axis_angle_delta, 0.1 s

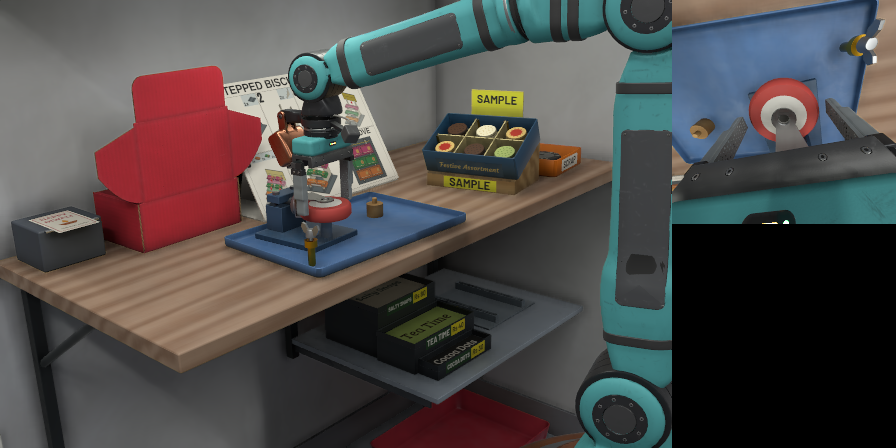R 503 315 83, 0 0 -100, -44 90 0, 110. Camera -773 844 474, 88 -38 -30, -41 -91 -4

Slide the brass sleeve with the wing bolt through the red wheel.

position: -0.3 0.2 2.7; rotation: -0.10 0.11 -0.99 0.5
